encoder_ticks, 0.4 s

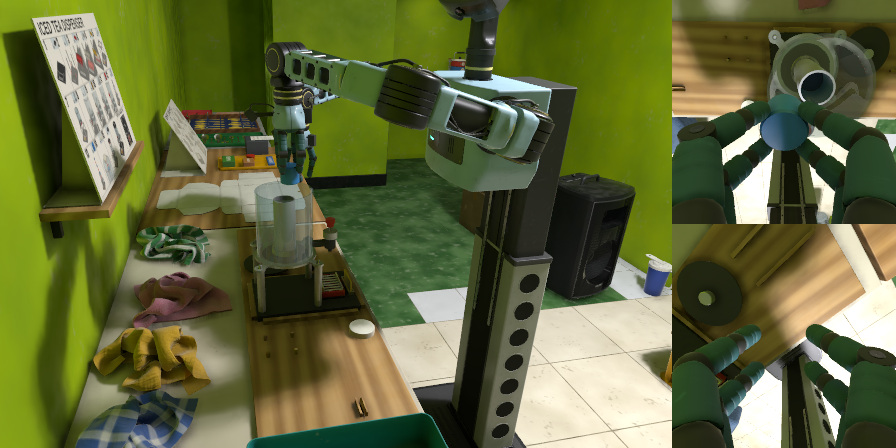R joints 98 76 -102 117 -90 85 -10, 415 -324 1023, 0 0 -100, -65 -76 0, 36, tips 19 -26 132, 19 26 131, -19 26 131, -19 -26 131. L joints 108 16 -93 79 -73 96 -28, 493 32 1160, -1 1 -100, -1 -100 -1, 22, tips 19 19 130, 19 -19 130, -19 -18 130, -19 18 130. Torso joints 774. Base. Camera 640 1082 1484, -21 -89 -40, -97 23 2
3164,2916,887,3374,1022,3020,1939,36,19,-26,132,19,26,131,-19,26,131,-19,-26,131,3279,2235,988,2942,1215,3139,1729,22,19,19,130,19,-19,130,-19,-18,130,-19,18,130,774,0,0,2048

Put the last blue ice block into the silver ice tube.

3164,2915,887,3375,1022,3020,1941,36,19,-26,132,19,26,131,-19,26,131,-19,-26,131,3233,2140,968,2869,1184,3090,1742,7,18,9,127,19,-3,124,-19,-2,124,-19,3,124,774,0,0,2048
